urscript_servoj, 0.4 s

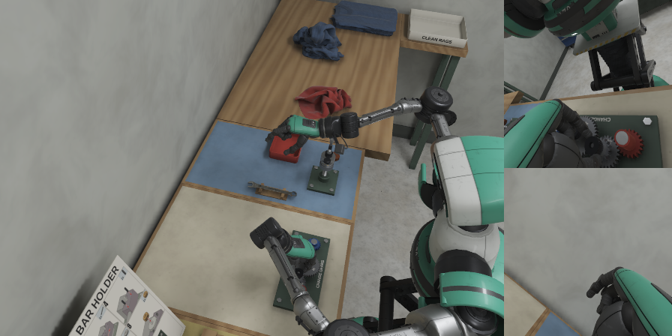R joints 140 80 -122 128 38 -41 66, 564 -242 230, 60 10 -79, 78 13 61, 39, tips 15 9 124, 16 84 126, 6 43 74, -10 40 66, -22 40 60. L joints 106 38 -99 93 133 -86 -92, 421 78 74, 0 0 -100, 81 59 1, 13, tips 15 -28 124, 15 -67 125, 7 -45 63, -10 -41 56, -22 -42 51. Torso joints 224. Base. Camera 404 799 1142, 16 -70 -70, -96 -26 4
servoj([2.4487, 1.3963, -2.1364, 2.2314, 0.6684, -0.7114, 1.1588]) # right
rq_move(151) # right
set_thumb([0.015, 0.009, 0.124]) # right
set_index([0.016, 0.084, 0.126]) # right
set_middle([0.006, 0.043, 0.074]) # right
set_ring([-0.010, 0.040, 0.066]) # right
set_little([-0.022, 0.040, 0.060]) # right
servoj([1.8562, 0.6601, -1.7205, 1.6257, 2.3162, -1.5062, -1.6038]) # left
rq_move(220) # left
set_thumb([0.015, -0.028, 0.124]) # left
set_index([0.015, -0.067, 0.125]) # left
set_middle([0.007, -0.045, 0.063]) # left
set_ring([-0.010, -0.041, 0.056]) # left
set_little([-0.022, -0.042, 0.051]) # left
set_torso([0.224])
set_base([0.000, 0.000, 0.0000])

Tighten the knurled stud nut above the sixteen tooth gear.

servoj([2.4350, 1.3939, -2.1432, 2.2290, 0.6461, -0.7046, 1.1752]) # right
rq_move(150) # right
set_middle([0.006, 0.044, 0.073]) # right
set_little([-0.021, 0.040, 0.060]) # right
servoj([1.9658, 0.9552, -1.8440, 1.9891, 2.1017, -0.9429, -0.7633]) # left
rq_move(210) # left
set_thumb([0.016, -0.025, 0.124]) # left
set_index([0.015, -0.069, 0.125]) # left
set_middle([0.007, -0.045, 0.065]) # left
set_ring([-0.010, -0.041, 0.057]) # left
set_little([-0.022, -0.041, 0.052]) # left
set_torso([0.228])
set_base([0.000, 0.000, 0.0001])
